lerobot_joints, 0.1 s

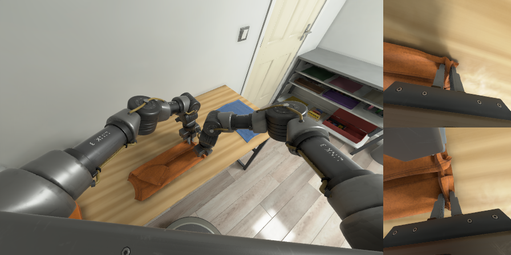R joints 76 4 -111 80 -58 -16 123, 514 -15 18, 13 11 -99, 66 -75 0, 14. L joints 75 -6 -111 37 -67 9 -2, 593 54 17, -5 -5 -100, 66 -75 0, 14. Torso joints 774. Base. Head 5 50. Camera 125 7 706, 64 5 -77, 9 -100 0
{"right_j1.pos": 75.8, "right_j2.pos": 3.7, "right_j3.pos": -110.8, "right_j4.pos": 79.7, "right_j5.pos": -58.0, "right_j6.pos": -15.8, "right_j7.pos": 123.2, "right_grip.pos": 13, "left_j1.pos": 74.7, "left_j2.pos": -6.3, "left_j3.pos": -110.6, "left_j4.pos": 37.2, "left_j5.pos": -66.5, "left_j6.pos": 9.5, "left_j7.pos": -1.6, "left_grip.pos": 12, "t1.pos": 774.2, "forward.pos": 0.0, "left.pos": 0.0, "turn_left.pos": 0.0, "pan.pos": 4.9, "tilt.pos": 50.1}

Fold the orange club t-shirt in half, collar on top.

{"right_j1.pos": 75.6, "right_j2.pos": 3.4, "right_j3.pos": -111.2, "right_j4.pos": 79.3, "right_j5.pos": -57.7, "right_j6.pos": -15.8, "right_j7.pos": 123.6, "right_grip.pos": 10, "left_j1.pos": 74.5, "left_j2.pos": -6.1, "left_j3.pos": -110.6, "left_j4.pos": 37.4, "left_j5.pos": -66.3, "left_j6.pos": 9.2, "left_j7.pos": -1.6, "left_grip.pos": 10, "t1.pos": 773.6, "forward.pos": 0.0, "left.pos": 0.0, "turn_left.pos": 0.0, "pan.pos": 5.0, "tilt.pos": 50.0}
